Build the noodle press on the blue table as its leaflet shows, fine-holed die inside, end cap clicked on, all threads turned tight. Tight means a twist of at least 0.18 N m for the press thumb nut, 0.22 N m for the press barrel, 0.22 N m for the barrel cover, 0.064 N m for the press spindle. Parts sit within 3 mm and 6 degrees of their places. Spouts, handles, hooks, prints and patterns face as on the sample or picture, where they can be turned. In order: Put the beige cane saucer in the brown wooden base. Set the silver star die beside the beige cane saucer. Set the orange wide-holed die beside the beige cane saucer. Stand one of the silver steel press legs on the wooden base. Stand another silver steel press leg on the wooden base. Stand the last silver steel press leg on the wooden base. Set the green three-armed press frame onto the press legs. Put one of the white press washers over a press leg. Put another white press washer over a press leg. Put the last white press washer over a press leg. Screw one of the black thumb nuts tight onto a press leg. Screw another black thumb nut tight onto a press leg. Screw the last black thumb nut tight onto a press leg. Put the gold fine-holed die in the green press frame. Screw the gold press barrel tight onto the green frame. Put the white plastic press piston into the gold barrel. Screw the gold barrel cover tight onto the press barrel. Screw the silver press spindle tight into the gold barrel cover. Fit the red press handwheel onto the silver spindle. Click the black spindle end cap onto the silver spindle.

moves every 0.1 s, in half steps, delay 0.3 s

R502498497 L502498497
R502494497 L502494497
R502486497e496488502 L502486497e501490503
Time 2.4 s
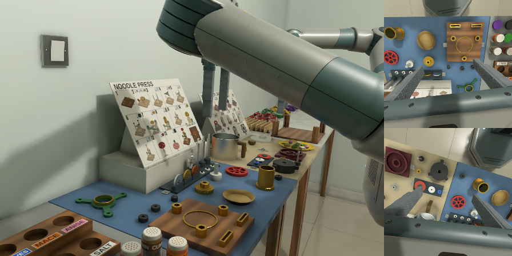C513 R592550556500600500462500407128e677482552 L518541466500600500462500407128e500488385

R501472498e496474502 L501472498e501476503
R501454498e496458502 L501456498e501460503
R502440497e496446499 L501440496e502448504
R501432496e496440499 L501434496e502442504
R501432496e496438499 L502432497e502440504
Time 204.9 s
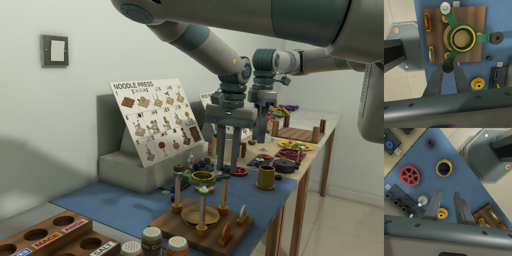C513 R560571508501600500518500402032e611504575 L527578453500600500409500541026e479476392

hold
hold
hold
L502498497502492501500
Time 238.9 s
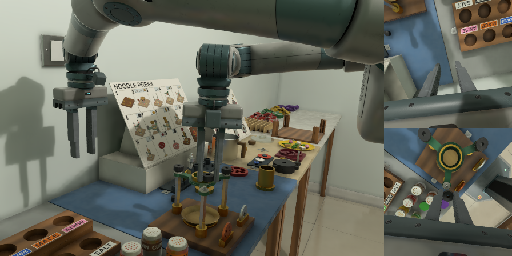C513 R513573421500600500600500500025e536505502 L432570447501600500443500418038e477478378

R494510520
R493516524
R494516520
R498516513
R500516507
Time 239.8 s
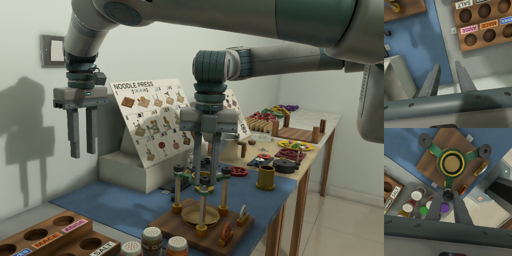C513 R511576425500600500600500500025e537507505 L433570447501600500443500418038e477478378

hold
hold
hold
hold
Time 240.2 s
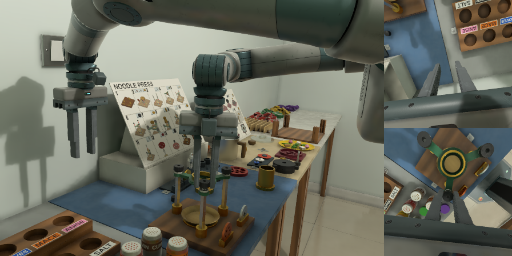C513 R511578425500600500600500500025e537508505 L433570447500600500443500418038e477478378

R504506501500516500500
R504506501500536500500
R504506501500576500500
R504506501500610500500e504520501
R504506501500636500500
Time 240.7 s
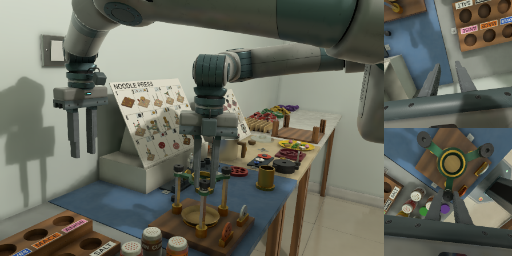C513 R511578425500600500600500499025e537508505 L433570447501600500443500418038e477478378

R504506501500650500500
R504506501500654500500
R502506501500656500500
R502506501500656500500
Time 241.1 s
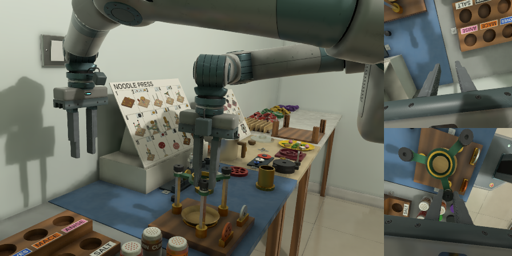C513 R511578425500600500589500453025e538510505 L433570447500600500443500418038e477478378

R502506501500656500500e509540497
R504506501500656500500
R504506501500656500500
R504506501500656500500
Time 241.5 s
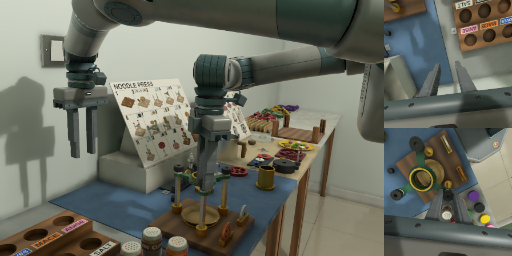C513 R511578425500600500527500404025e539516504 L433570447500600500443500418038e477478378

R503506502500656500500e513546495
R502506501500656500500
R502506501500650500500
R503506499500612500500
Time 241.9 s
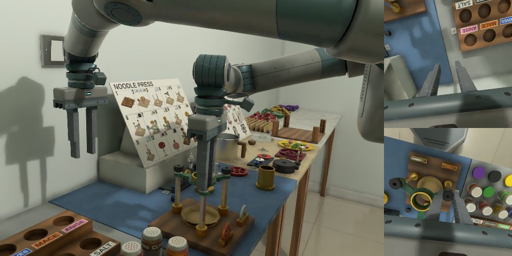C513 R511578425500600501457500410025e540521503 L433570447501600500443500418038e477478378

hold
R504506501
hold
hold
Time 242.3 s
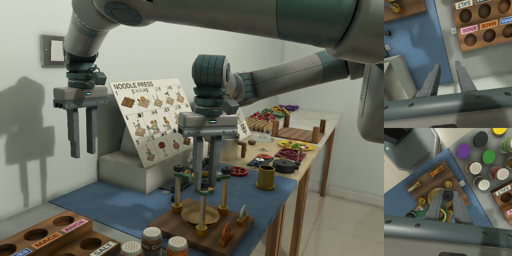C513 R511578425500600500405501468025e542528501 L433570447500600500443500418038e477478378

hold
R503506502500502500511
hold
hold
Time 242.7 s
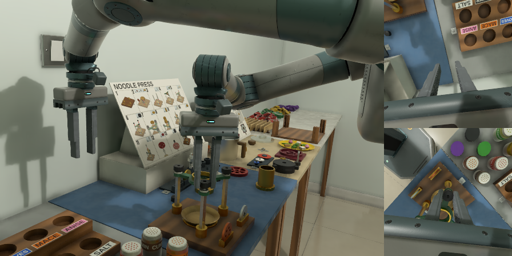C513 R511578425500600500401500487025e542529501 L433570447500600500443500418038e477478378

hold
R503496499499492502500e497486508
R503496499499456502500e487452515
R503496499500414500500
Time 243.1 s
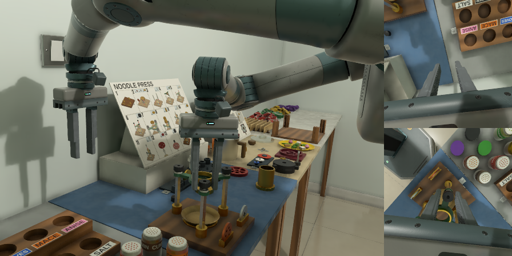C513 R511580425500600500401500488036e542530501 L432570447501600500443500418038e477478378

R502496501500380500500
R502496501500362500500e488452511
R503496502500356500500
R504496501500352500500
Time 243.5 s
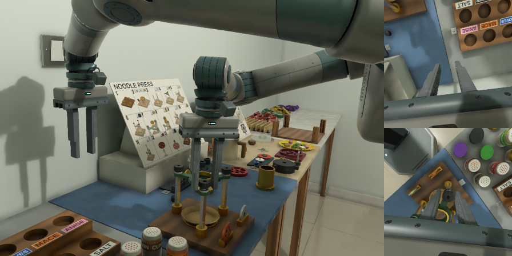C513 R511579425500600500403500477036e541525503 L433570447500600500443500418038e477478378

R504496501500352500500
R502496501500352500500
R502498501500352500500e492462504
R502498501500352500500
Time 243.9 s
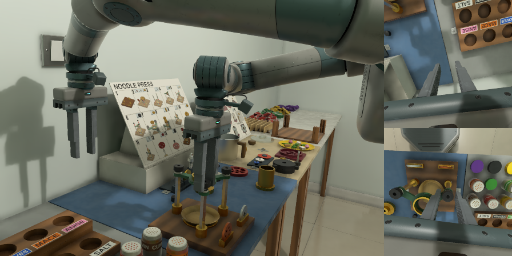C513 R511579425500600500441500419036e539518504 L432570447501600500443500418038e477478378

R503496502500352500500
R504496501500352500500
R503496502500352500500
R504498501500352500500e499490502
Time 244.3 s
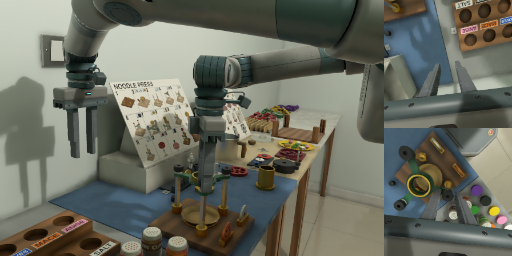C513 R511579425500600500525500403036e538512505 L433570447501600500443500418038e477478378

R503496499500352500500
R503496499500352500500
R502496501500352500500
R502496501500352500500
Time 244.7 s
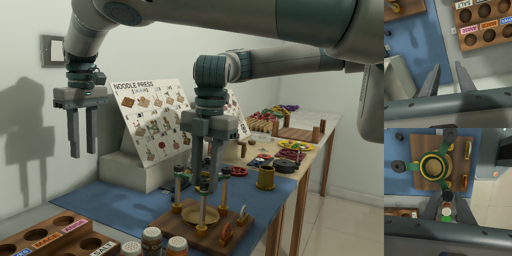C513 R511579425500600500586500449036e537508505 L433570447501600500443500418038e477478378

R502496501500352500500
R503496499499352502500
R503496499499352502500
R504496501499352502500
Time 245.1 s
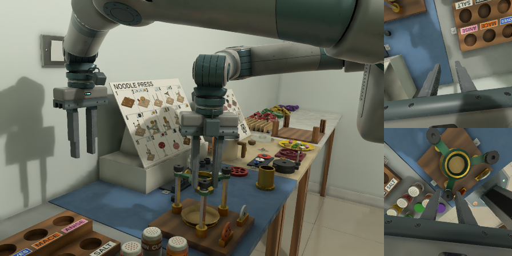C513 R511578425500600500597500525036e537506505 L432570447501600500443500418038e477478378

R503498502500352500500
R503498502500352500500
R502496501500352500500
R503496499500352500500e497478498
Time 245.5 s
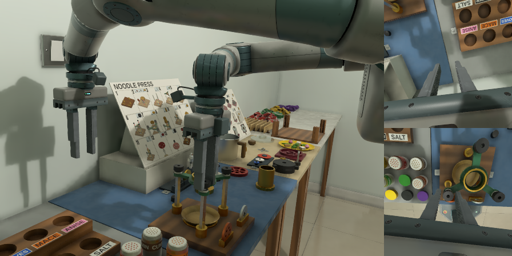C513 R511578425500600500559500581036e537503505 L432570447501600500443500418038e477478378

R503496499500352500500
R504496501500360500500
R504496501500396500500
hold
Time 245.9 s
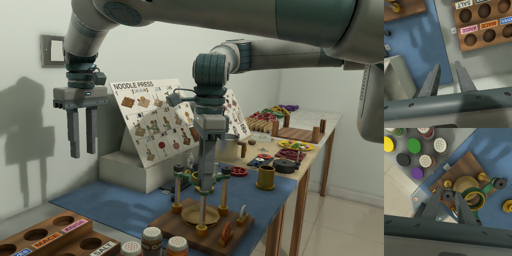C513 R511578425500600500475500597036e536501505 L432570447501600500443500418038e477478378

hold
R502498501500492500464
hold
hold
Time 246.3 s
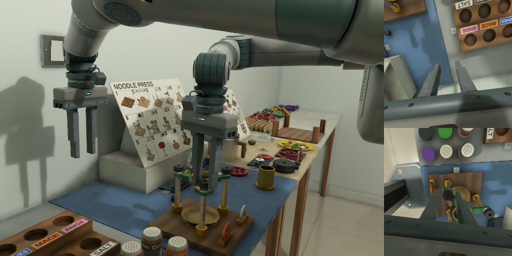C513 R511578425500600501425500567036e536498504 L433570447501600500443500418038e477478378

hold
R503500499499502502500
R503502499499516502500
R503506499499536502500
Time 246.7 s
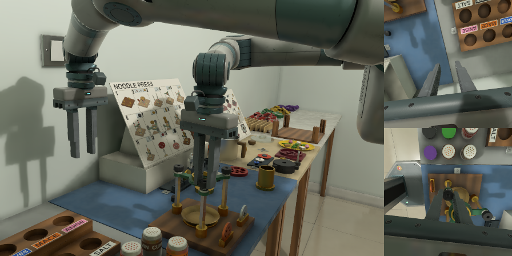C513 R511578425500600500421500561025e536498504 L432570447501600500443500418038e477478378

R502506501500574500500
R502506501500610500500
R502506501500638500500
R503506502499650502500e504520505
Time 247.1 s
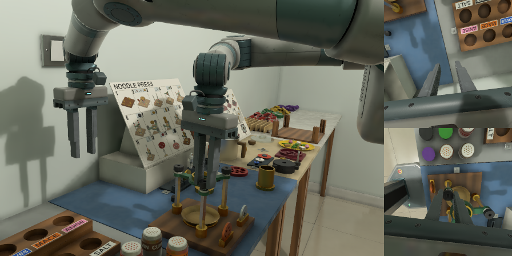C513 R511578425500600500428500569025e536498505 L433570447500600500443500418038e477478378

R503506502499654502500
R503506502499656502500
R502506501500656500500
R502506501500658500500
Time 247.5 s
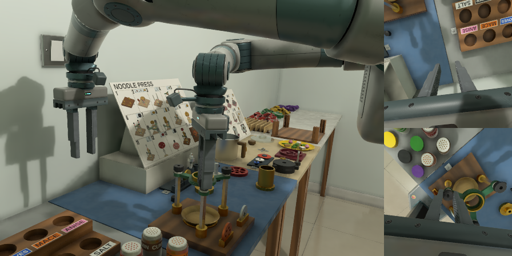C513 R511578425500600500488500599025e536501505 L433570447501600500443500418038e477478378

R502506501500658500500e502524497
R503506502500658500500
R503506502500656500500
R503506502500656500500
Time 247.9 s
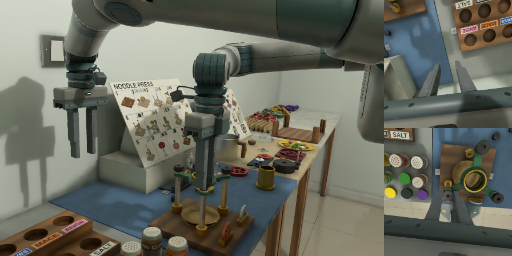C513 R511578425500600500564500577025e537504505 L433570447500600500443500418038e477478378

R503506502500656500500
R503506502500658500500
R503506502500658500500e506530499
R503506502501658498500
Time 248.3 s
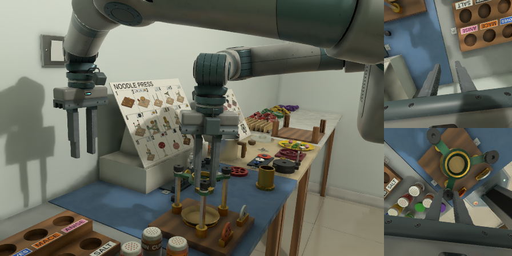C513 R511578425500600500600500505025e537507505 L433570447501600500443500418038e477478378

R503506502501656498500
R503506502500656500500
R503506502500656500500
R504506501500658500500
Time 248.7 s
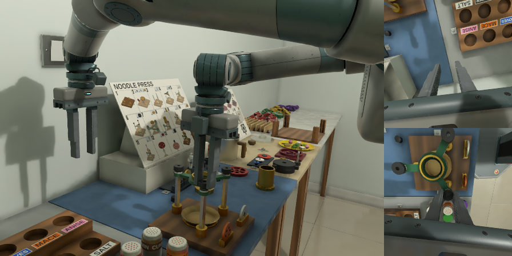C513 R511578425500600500571500430025e538511505 L433570447500600500443500418038e477478378

R503506502498658499500
R504506501498658499500e511542495
R504506501498656499500
R504506501500656500500
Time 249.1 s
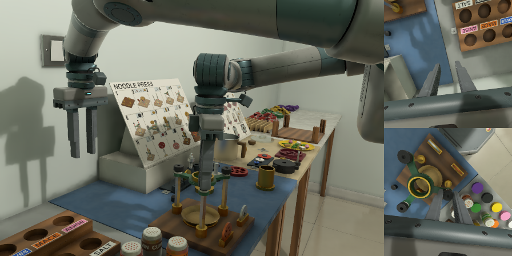C513 R511578425500600500497500400025e539516504 L433570447501600500443500418038e477478378

R504506501500656500500
R504506501500650500500
R504506501498612499500
hold
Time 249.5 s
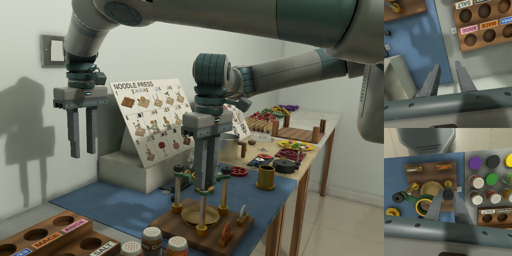C513 R511578425500600500432500427025e540522503 L433570447501600500443500418038e477478378

hold
hold
R503506499500504500500
hold
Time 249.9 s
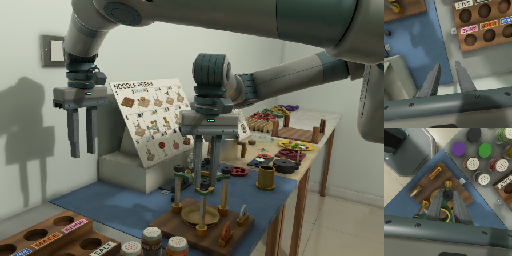C513 R511578425500600500401500484025e542528501 L433570447501600500443500418038e477478378

hold
R504506501500502500511
hold
hold
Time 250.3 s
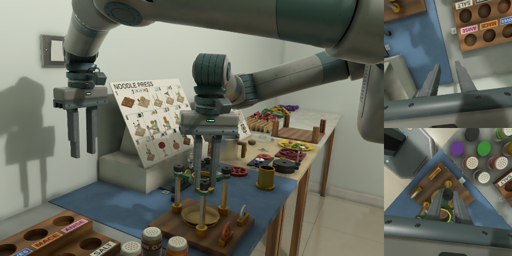C513 R511578425500600501401500487025e542528501 L433570447500600500443500418038e477478378

hold
R502498501499492502500e496482509
R502498501499456502500e488452518
R502496501499414502500
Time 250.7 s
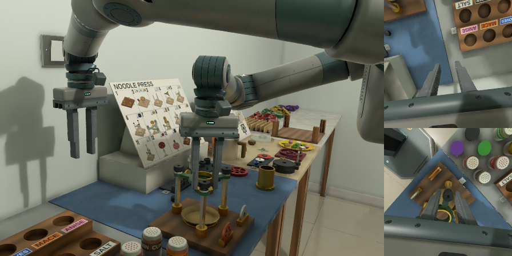C513 R511579425500600501401501488036e542529501 L432570447501600500443500418038e477478378

R503496502498378499500e486442517
R504496501498362499500
R503498502500356500500
R502498501500354500500
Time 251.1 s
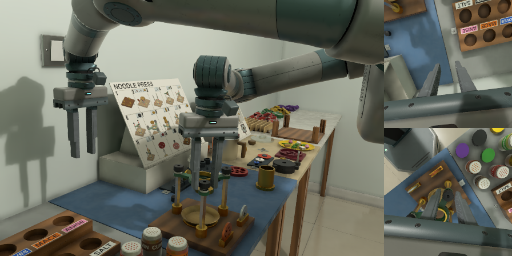C513 R511579425500600501404500471036e541524503 L433570447500600500443500418038e477478378

R502498501500352500500
R502496501500352500500e492462504
R504496501500352500500
R504496501500352500500
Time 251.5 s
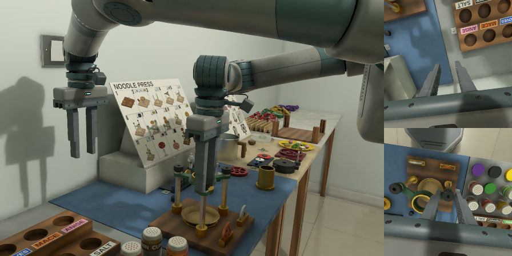C513 R511579425500600500458500409036e539518504 L433570447501600500443500418038e477478378

R504498501500352500500
R503498499500352500500
R502498501500352500500
R502498501500352500500
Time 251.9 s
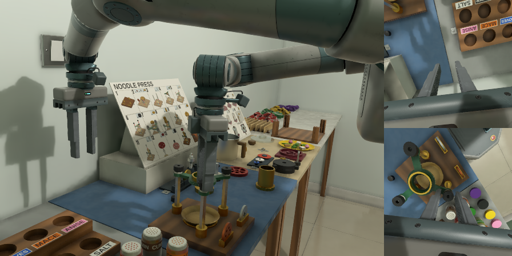C513 R511578425500600500525500403036e538512505 L432570447501600500443500418038e477478378

R502498501500352500500e499492502
R502496501499352502500
R504496501499352502500
R504496501499352502500
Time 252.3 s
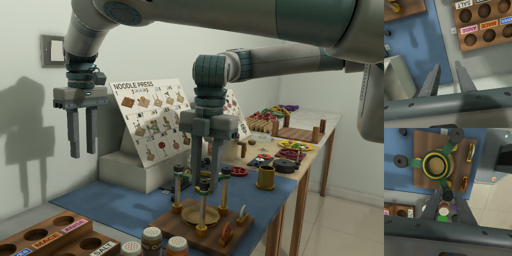C513 R511579425500600500591500458036e537508505 L432570447501600500443500418038e477478378

R504498501500352500500
R503498499500352500500
R502498501500352500500
R502496501500352500500e497478501
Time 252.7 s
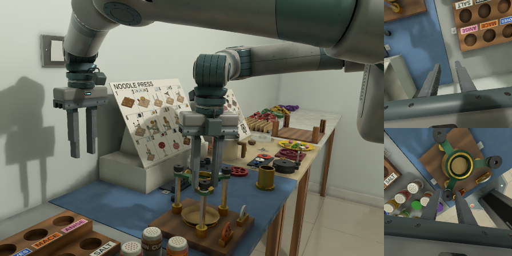C513 R511578425500600500594500534036e537506505 L433570447501600500443500418038e477478378

R502496501499352502500
R504498501499352502500
R504498501500352500500
R503498499500352500500
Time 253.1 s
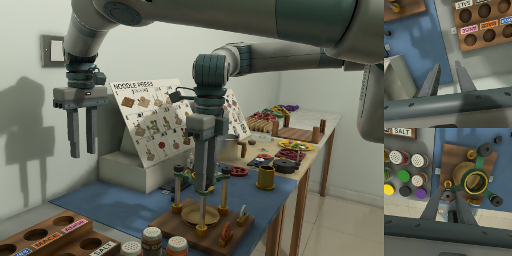C513 R511578425500600500542500591036e537503505 L432570447501600500443500418038e477478378

R503496499500352500500
R502496501500360500500e499482502
R503498502500396500500
R503498502500438500500
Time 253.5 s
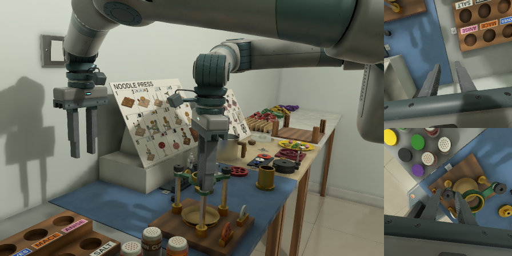C513 R511578425500600500465500594036e536501505 L433570447501600500443500418038e477478378

hold
R503498499500492500464
hold
hold
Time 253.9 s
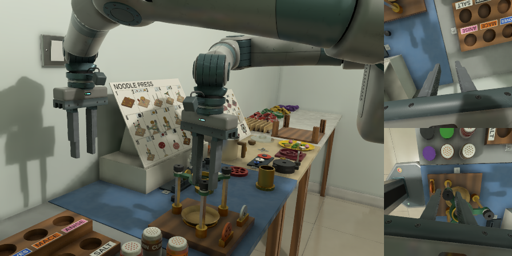C513 R511578425500600500422500563036e536498505 L433570447501600500443500418038e477478378

hold
R503498499499502502500
R503502499499516502500
R503504499499536502500
R502506501500574500500
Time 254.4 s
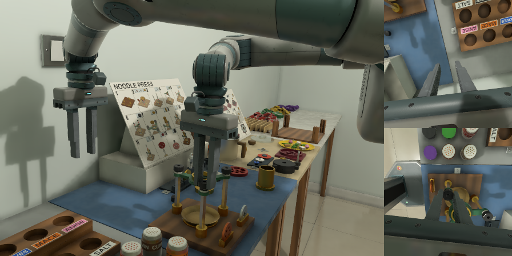C513 R511578425500600501421500561025e536498504 L433570447501600500443500418038e477478378

R502506501500610500500
R502506501500638500500
R502506501499650502500e504522505
R503506502499654502500
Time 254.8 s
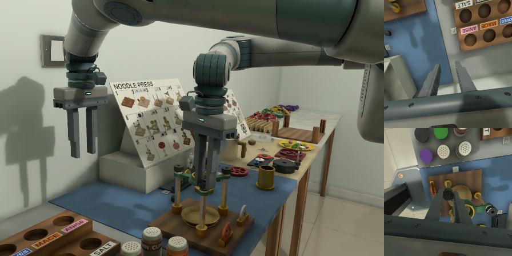C513 R511578425500600500436500577025e536499504 L433570447500600500443500418038e477478378

R503506502499656502500
R502506501500656500500
R502506501500658500500
R502506501500658500500e503522499
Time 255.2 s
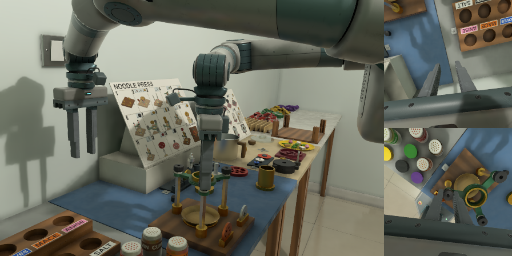C513 R511578425500600500508500600025e536501505 L433570447501600500443500418038e477478378

R503506502500658500500
R503506502500656500500
R503506502500656500500
R503506502500656500500
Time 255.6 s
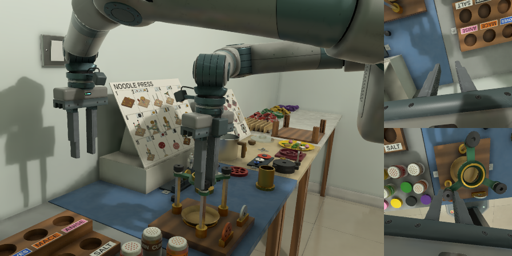C513 R511578424500600500572500570025e537505505 L433570447501600500443500418038e477478378

R503506502500656500500
R503506502501658498500
R503506502501658498500
R503506502501658498500e507534497
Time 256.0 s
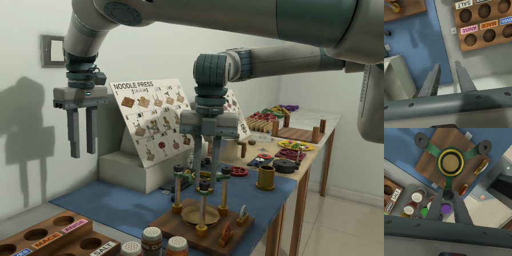C513 R511578424500600500599500485025e537508505 L433570447501600500443500418038e477478378

R503506502500656500500
R505506503500656500500
R505506503500656500500
R505506503498658499500
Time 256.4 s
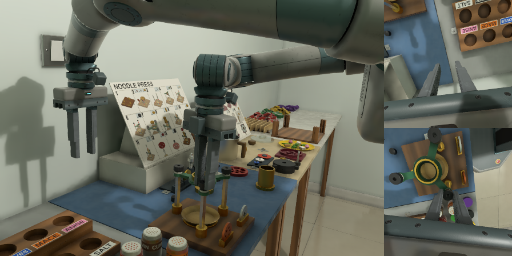C513 R511578424500600500556500417025e538513505 L433570447501600500443500418038e477478378

R504506501498658499500e511542495
R504506501498658499500
R504506501498656499500
R504506501498656499500
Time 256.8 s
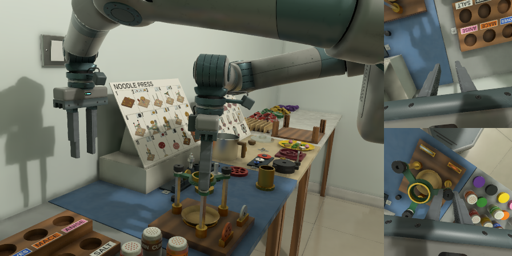C513 R511578425500600500477500403025e539518504 L433570447501600500443500418038e477478378

R504506501498648499500
R504506501498612499500
hold
hold
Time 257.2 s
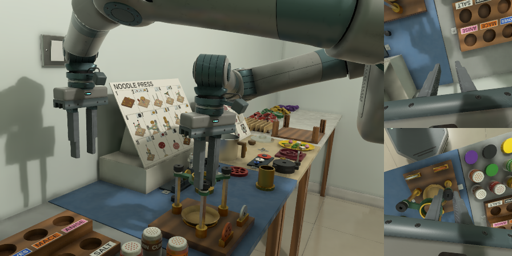C513 R511578425500600500419500442025e541524503 L433570447501600500443500418038e477478378

hold
R503506499500504500500
hold
hold
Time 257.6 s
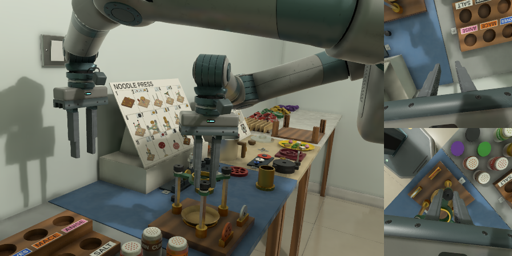C513 R511578425500600500401500485025e542529501 L433570447500600500443500418038e477478378

R504506501498500499511
hold
hold
hold
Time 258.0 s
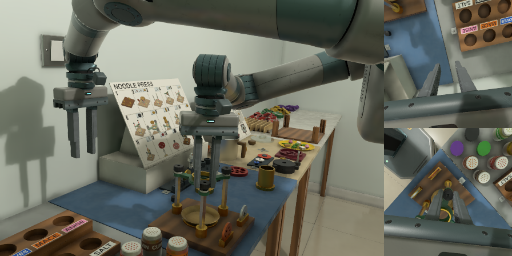C513 R511578425500600501401500487025e542529501 L433570447500600500443500418038e477478378

R503496499499494502500e495482507
R503496499500458500500e485448514
R502496501502414501500
R502498501500378500500
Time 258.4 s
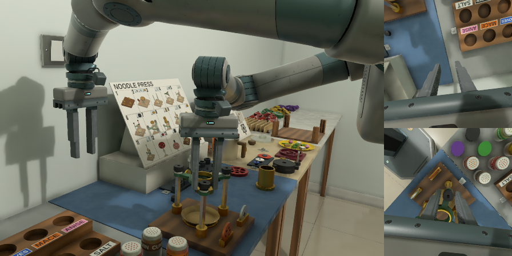C513 R511579425501600500401501487036e542530501 L433570447501600500443500418038e477478378

R503498502500362500500
R503498502500356500500e490458510
R503496502500354500500
R502496501500352500500
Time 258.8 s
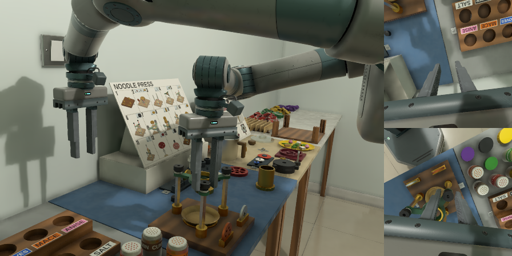C513 R511579425500600500411500455036e540522503 L432570447501600500443500418038e477478378

R503496499500352500500
R503498499500352500500
R503498499500352500500
R503498502500352500500e495468504
